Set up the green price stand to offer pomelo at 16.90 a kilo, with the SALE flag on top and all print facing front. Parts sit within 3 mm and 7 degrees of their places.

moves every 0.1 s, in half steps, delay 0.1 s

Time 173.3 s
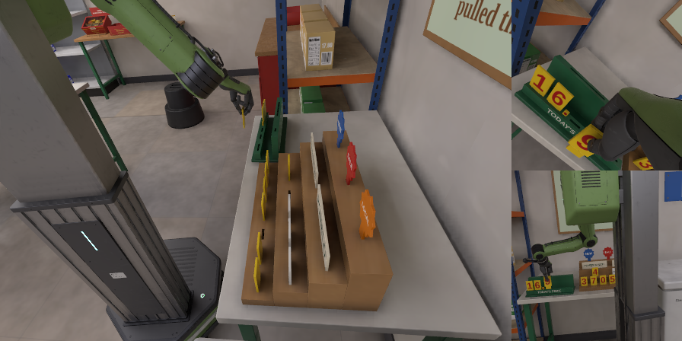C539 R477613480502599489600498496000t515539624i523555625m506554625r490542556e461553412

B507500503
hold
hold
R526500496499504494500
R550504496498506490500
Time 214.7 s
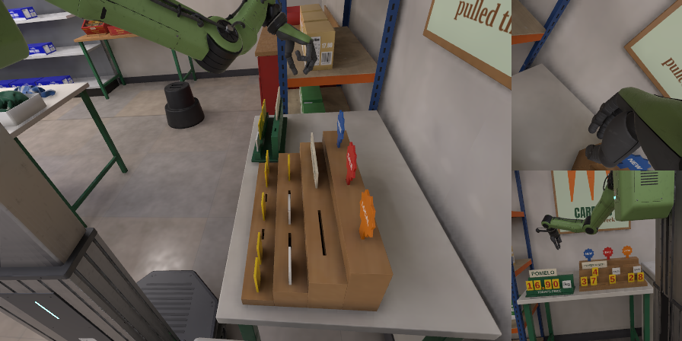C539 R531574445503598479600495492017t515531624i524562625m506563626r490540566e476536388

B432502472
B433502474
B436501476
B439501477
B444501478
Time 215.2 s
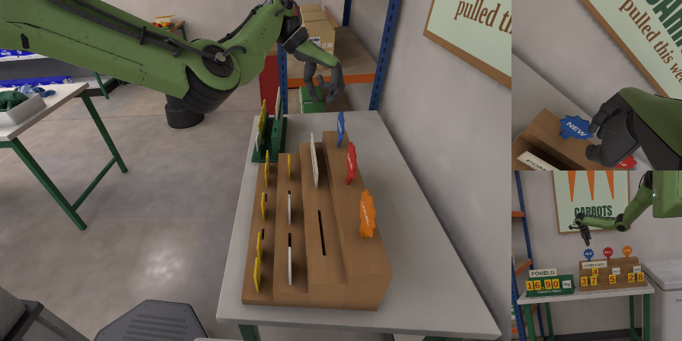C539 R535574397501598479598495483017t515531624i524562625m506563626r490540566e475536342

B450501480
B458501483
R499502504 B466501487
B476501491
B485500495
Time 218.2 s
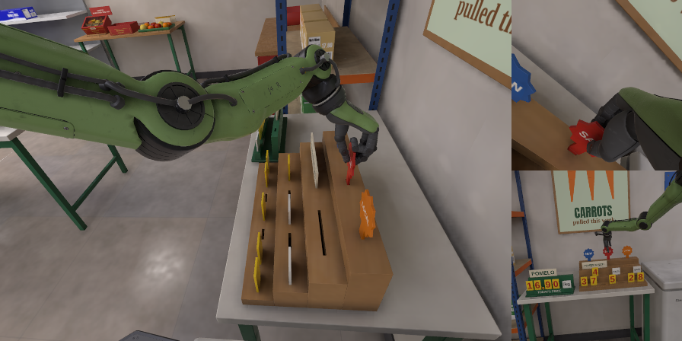C539 R545590367499599487600500490003t515536625i524554626m506553626r490540566e470535320

R469454491496512499500t501510496i499498498m499496497r500501498
R442458481494522499500t502515495i498497498m499493497r500500497
R434474475494526499500t501513496i499495498r500500497
R440488476496522499500i499494498r500500497
R466498486498514500500t501511496i499493497r500500497
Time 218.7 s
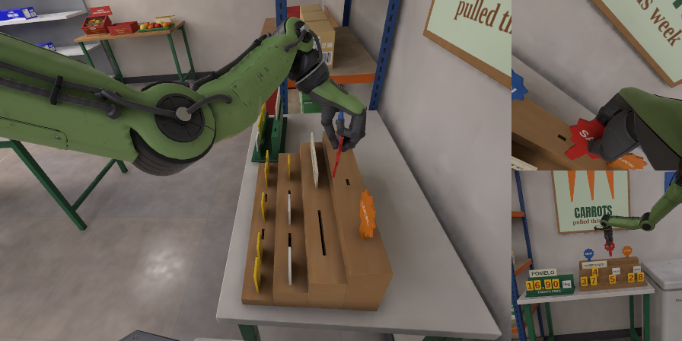C539 R532580362498599483597498474000t515538624i524554626m506553626r490540562e470539313

R489502497m500493496r500500497
hold
R500500500i498495498r500501497
B501500501
B507500506
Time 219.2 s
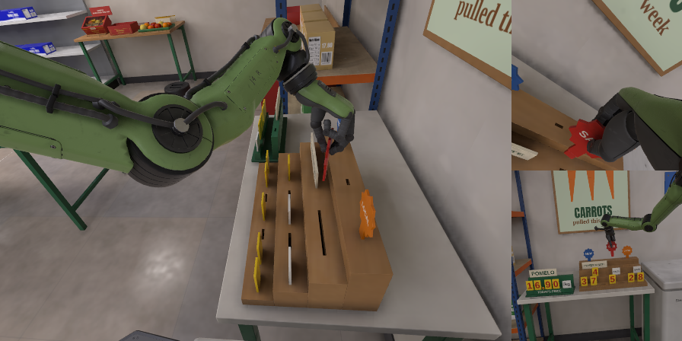C539 R530580361497598483596498472000t515538624i523554625m507553625r490541558e469539313

Rm499494497r500501499 B520500516
B534501527
R499504515 B545502537
R498504515498498500500r500501499 B554502544
B559502547
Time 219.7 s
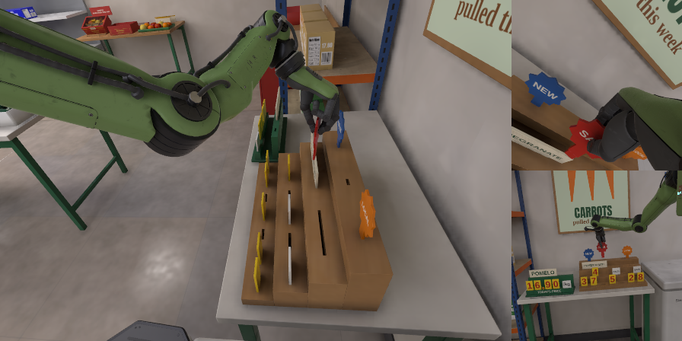C539 R526580393498599483598499481000t515538624i523554625m507553625r490542556e469540344

B560503548
B558503547
B553502541
B543501533
B532501526
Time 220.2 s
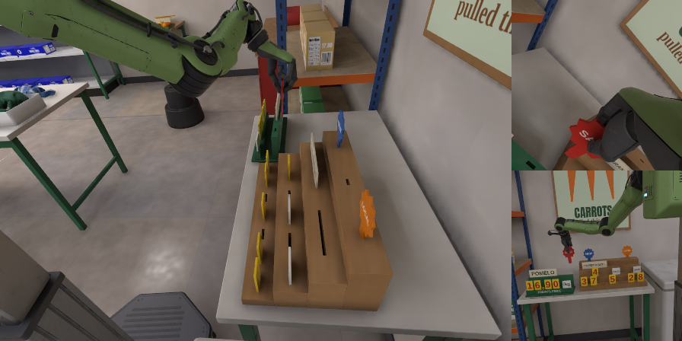C539 R508580456502598482600498500000t516538624i523554625m507553625r490543556e463540391

R502496491 B519501516
R501496489
hold
hold
hold
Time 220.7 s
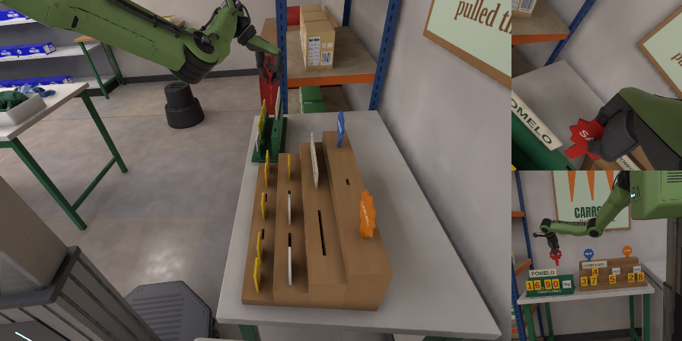C539 R505580463502598482600498502000t515538624i523554625m507553625r490543556e461540398

hold
hold
hold
hold
hold
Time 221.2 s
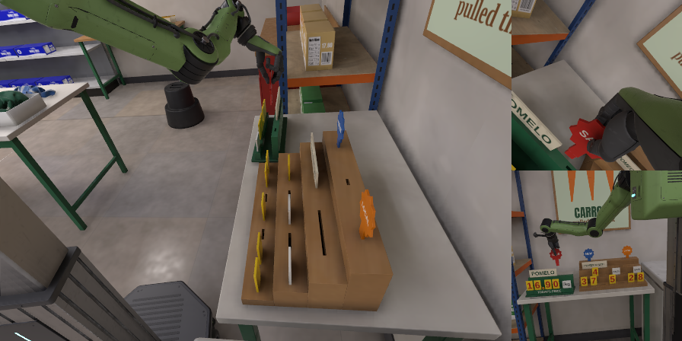C539 R505580463502598482600498502000t516538624i523554625m507553625r490543556e461540399

hold
R500510473499504494500
R499524447495510489500
R500546442498508490500
R502562456502504493500
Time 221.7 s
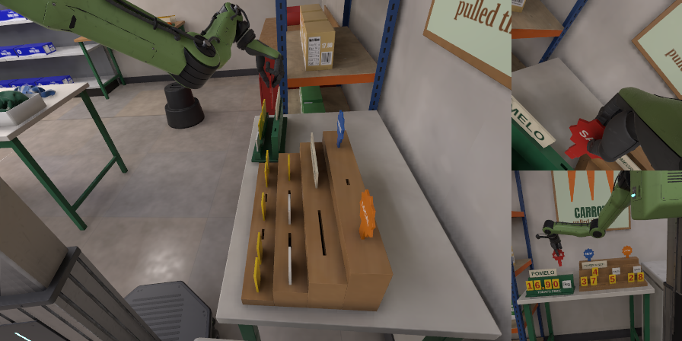C539 R505584456506598481600493498000t516538624i523554625m507553625r490543556e463542391

R500558475503502497500
R498540492
R498520499502500501500t500512496i500496498
hold
hold
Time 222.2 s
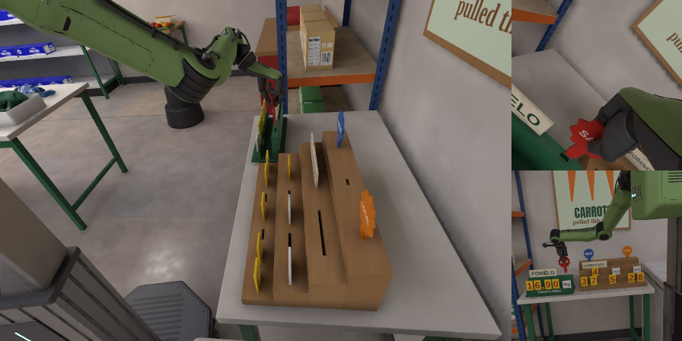C539 R505595451508598483600492497001t515538624i524554625m507553625r490543556e462545387

R500498500500500500500
hold
hold
R500508500
R501516498499502502500
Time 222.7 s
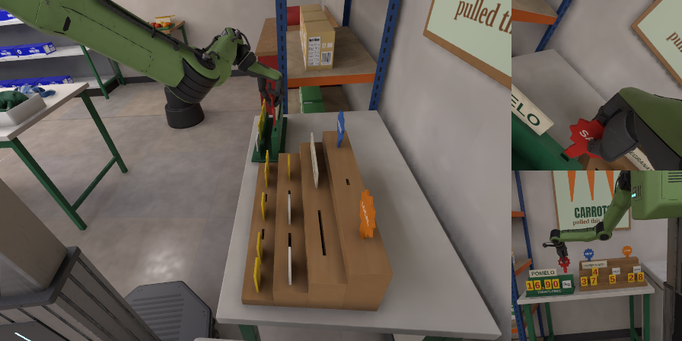C539 R506596451508598483600492497001t516538624i524555625m507553625r490543556e462545387

R501518496
R500514498500500502500
R500514500
R500514498502500500500
R500508498502500500500
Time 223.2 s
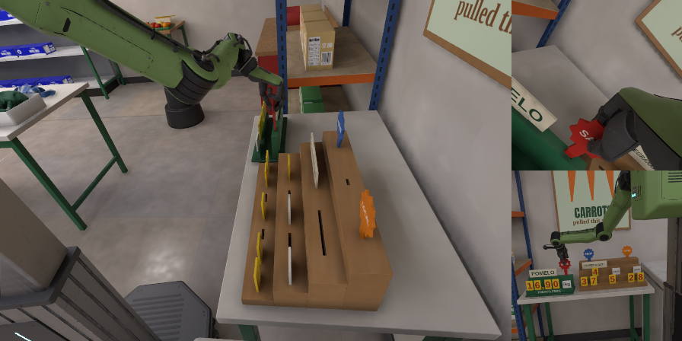C539 R506600451506598483600493496001t516538624i524555625m507553625r490543556e461546387

hold
hold
R500506500
R500512498502500500500t500508497i499497499m499495497
R500512498t500503499i500499500m500498499
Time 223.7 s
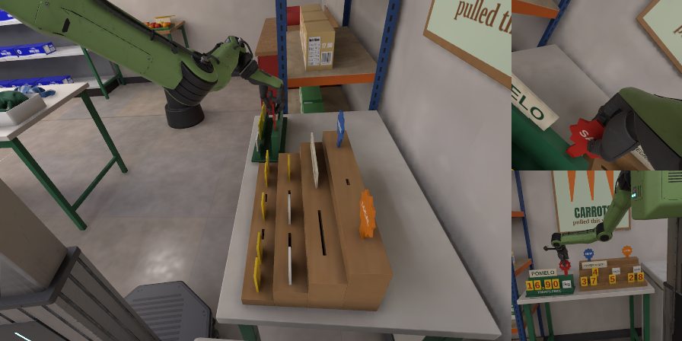C539 R506602450506599484600493496001t516538624i524555625m507553625r490543556e461547386

R500510498502500500500t500499500i500501500m500501500
R498506499502500500500t500498500i500502500m500502500
R498498500t500497500i500503500m500503500
R500478502496500499500t500496500i500504500m500504500
R500456502491500498500t500496500i500504500m500506500r500498504
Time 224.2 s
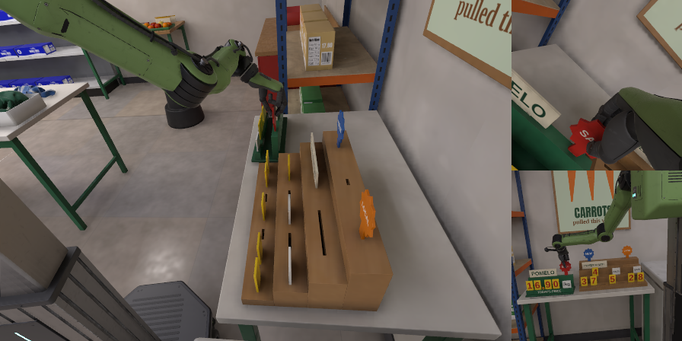C539 R506600450506598483600493496010t515534624i524559625m507558625r490543556e461547386

R499430502489502499500t500489500i500511500m500513500r500499505
R495412503489502499500t500481500i500519500m500520500r500499506
R475410508499500494500t500476500i500524500m499524500r500499506
R450420512512498491500t500479500i500521500m499521500
R428440509522496490500r500499503
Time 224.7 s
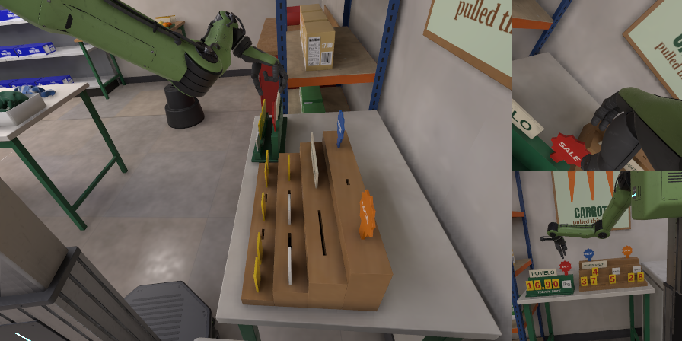C539 R500580452511598483599488496062t515508624i524585625m506585625r490540564e464543387

R418462504529494493500
R423478498530494495500
R437488497524496498500
R465496498513498501500
hold
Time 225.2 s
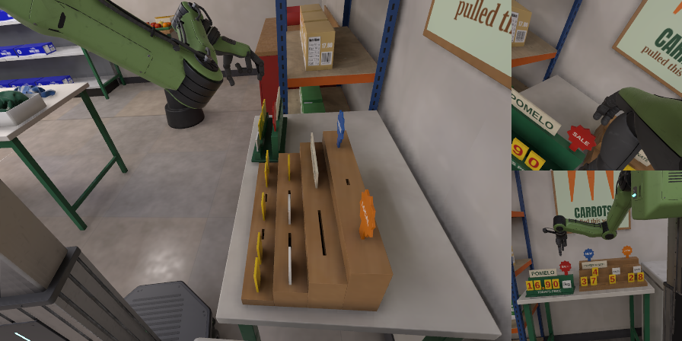C539 R484573452515599505599485498073t515502624i524590625m506591625r490540566e465546379

hold
hold
R498500500
hold
hold
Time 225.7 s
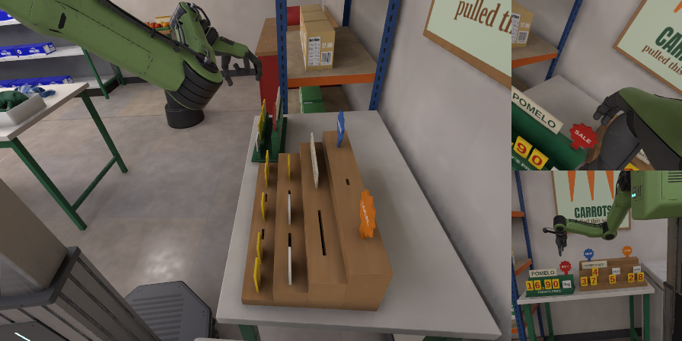C539 R483573453515599505599485498073t515502624i524590625m506591625r490540566e464546379

hold
hold
hold
hold
hold
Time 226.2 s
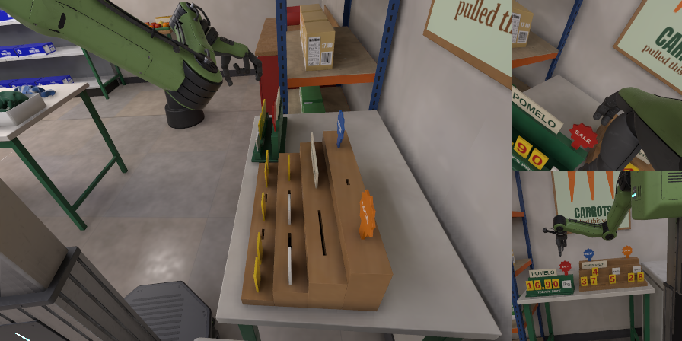C539 R483574453515599505599485498073t515502624i524590625m506591625r490540566e464546379

hold
hold
hold
hold
hold
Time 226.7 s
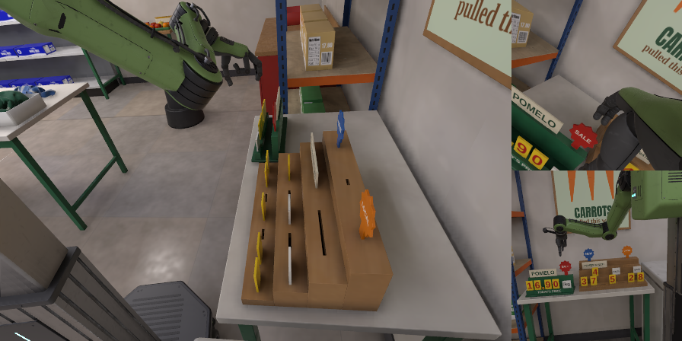C539 R483574453515599505599485498073t515502624i524590625m506591625r490540566e464546379

hold
hold
hold
hold
hold
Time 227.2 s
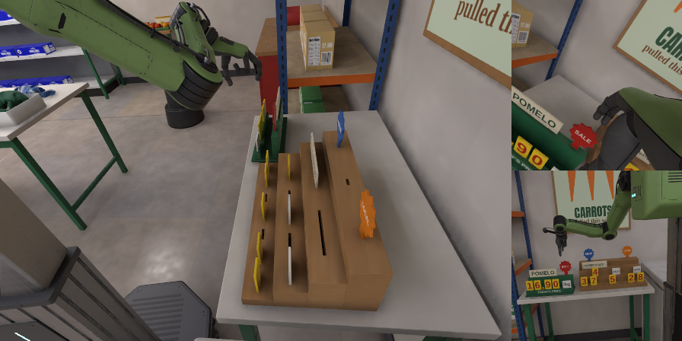C539 R483574453515599505599485498073t515502624i524590625m506591625r490540566e464546379

done
